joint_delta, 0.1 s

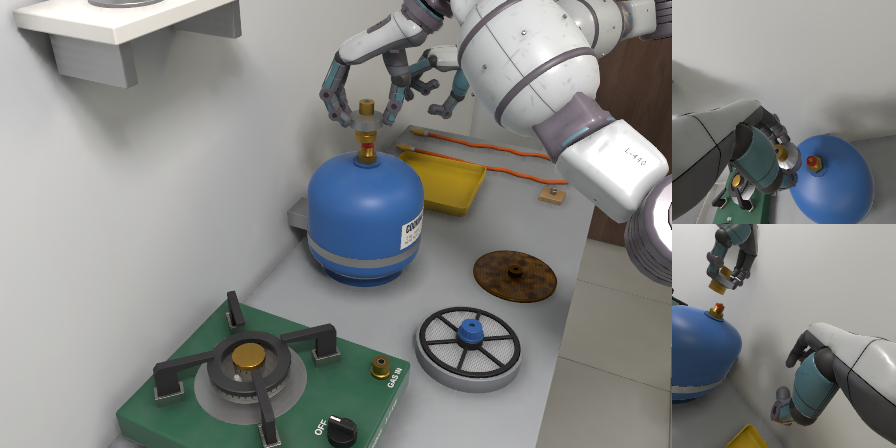R joints 79 45 -69 105 15 -40 58, 841 -84 226, 49 20 -85, 78 32 53, 23, tips 24 28 133, 25 88 135, 8 54 93. L joints 80 28 -39 90 28 -96 45, 875 189 317, 1 0 -100, -97 -24 -1, 47, tips 22 -24 153, 34 -91 155, 9 -91 154. Torso joints 489. Base. Camera 641 1061 700, 26 -79 -55, -95 -31 1

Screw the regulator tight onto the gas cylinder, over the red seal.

R500501500500500501500501t500499499i500499499m500500500 L502485493493490499507485t502471493i498516497m500515496 B500500500
